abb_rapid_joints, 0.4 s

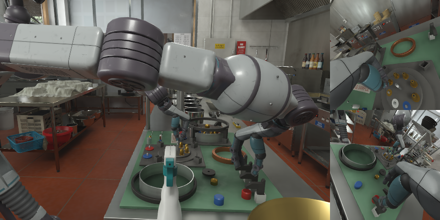R joints 112 26 -113 46 -36 80 76, 854 -187 128, -1 2 -100, -38 92 2, 45, tips 21 25 154, 30 91 155, 6 91 155. L joints 107 49 -106 116 39 -78 102, 696 197 89, 0 0 -100, -92 -40 0, 0, tips 21 -47 153, 26 -63 155, 8 -55 86. Torso joints 483. Camera 530 -848 466, 8 97 -22, 100 -9 1
T_ROB_R: MoveAbsJ [111.5,25.6,-112.5,45.8,-35.5,79.5,75.9], vmax, fine, tool0;
T_ROB_R: g_MoveTo 45.0;
T_ROB_R: Set_thumb [21.5,25.5,153.5];
T_ROB_R: Set_index [29.7,90.8,154.8];
T_ROB_R: Set_middle [5.9,91.0,154.8];
T_ROB_L: MoveAbsJ [106.9,49.2,-106.2,115.6,39.3,-77.9,102.0], vmax, fine, tool0;
T_ROB_L: g_MoveTo 0.0;
T_ROB_L: Set_thumb [20.9,-47.4,152.9];
T_ROB_L: Set_index [25.8,-63.5,154.7];
T_ROB_L: Set_middle [8.4,-54.7,85.7];
Set_torso [483.1];

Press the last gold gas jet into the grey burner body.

T_ROB_R: MoveAbsJ [111.4,25.6,-112.5,45.8,-35.5,79.5,75.9], vmax, fine, tool0;
T_ROB_R: g_MoveTo 45.5;
T_ROB_R: Set_thumb [21.3,24.7,153.7];
T_ROB_R: Set_index [29.7,91.2,154.9];
T_ROB_R: Set_middle [5.9,90.9,154.9];
T_ROB_L: MoveAbsJ [107.0,49.1,-106.1,115.6,39.7,-78.0,101.8], vmax, fine, tool0;
T_ROB_L: Set_thumb [21.4,-51.5,152.5];
T_ROB_L: Set_index [25.8,-62.1,154.3];
T_ROB_L: Set_middle [8.4,-54.7,85.6];
